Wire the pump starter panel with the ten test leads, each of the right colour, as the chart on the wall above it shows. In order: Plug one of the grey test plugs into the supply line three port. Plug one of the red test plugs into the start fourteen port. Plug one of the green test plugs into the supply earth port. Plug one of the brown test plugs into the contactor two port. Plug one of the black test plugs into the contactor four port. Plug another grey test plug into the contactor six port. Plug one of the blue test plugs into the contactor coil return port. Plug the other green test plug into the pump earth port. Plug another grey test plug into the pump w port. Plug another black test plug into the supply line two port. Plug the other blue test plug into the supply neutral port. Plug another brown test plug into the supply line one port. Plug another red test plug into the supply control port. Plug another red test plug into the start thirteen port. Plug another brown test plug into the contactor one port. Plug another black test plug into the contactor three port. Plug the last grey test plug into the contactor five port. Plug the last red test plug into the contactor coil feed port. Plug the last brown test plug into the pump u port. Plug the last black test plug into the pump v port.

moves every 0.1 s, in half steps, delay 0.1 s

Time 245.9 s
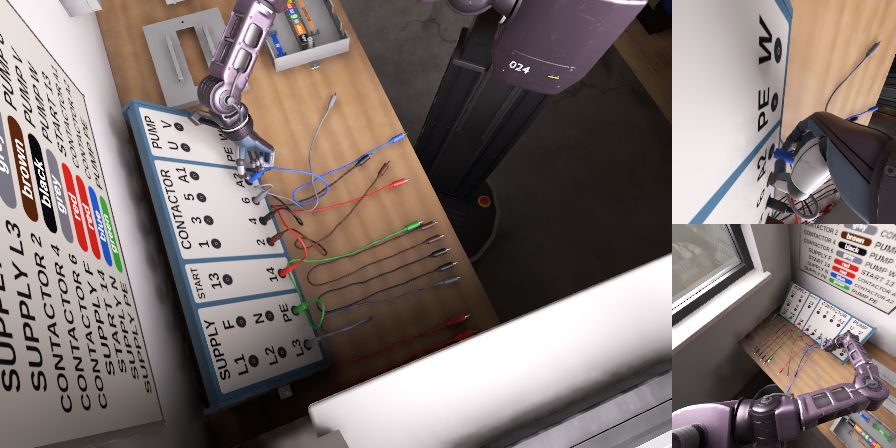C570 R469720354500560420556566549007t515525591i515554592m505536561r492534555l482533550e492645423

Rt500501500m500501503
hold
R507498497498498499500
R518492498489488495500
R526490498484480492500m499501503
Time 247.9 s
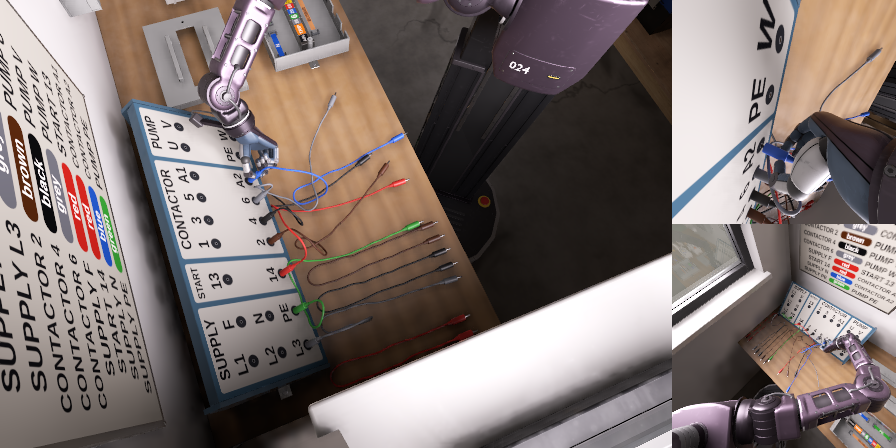C570 R472718354510553416554568549005t515525591i515549592m505537562r492534555l482533550e493644424

Rt504528480i505476478
R497500498i504476479m500500497r500500498l501500498
R492502494502502504500m500500498r500500498l501501498
R487506494504504505500t504526482i506476480m500500498r500500498
R482508491m500500498r500500498l500500498
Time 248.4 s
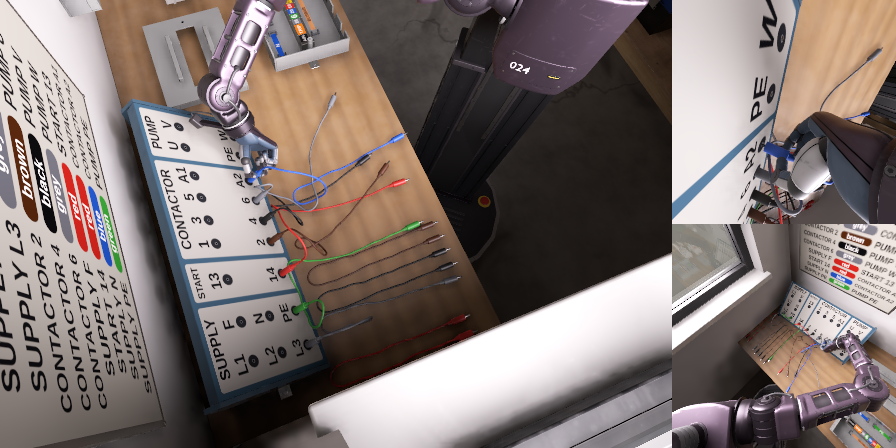C570 R472718353509553416554568549000t514530589i515548591m505537557r492534552l482534547e493645423

R479510488
R476512486502502501500m500500498r500500498l500500498
R472514484
R472512484i507473478m500500498r500500498l500501498
R474512485
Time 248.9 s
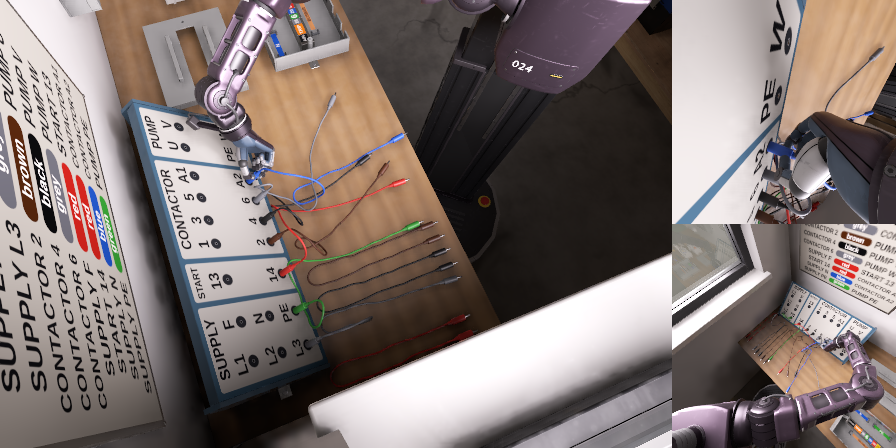C570 R470719353508555417555567550000t512533587i515551592m505538554r492534549l482534544e493649421

Rt507521485m500500499r500501498
R486508493
R502502501
R508500503499500502500
R507500504
